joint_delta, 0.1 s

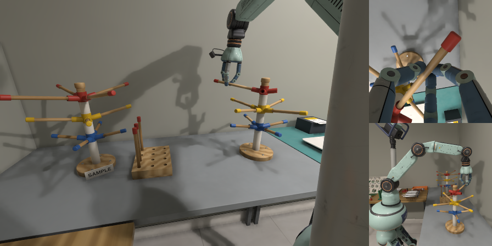R joints 2 33 62 5 74 37, 614 -5 326, 8 7 -99, 77 -64 1, 10, tips 0 -17 148, 8 7 147, -9 6 148. Torso joints 285. Base. Camera -135 335 401, 93 -16 -33, -18 -98 -2

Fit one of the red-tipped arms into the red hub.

R511485531502486487490t500509497i499494499m500495499 B500500500
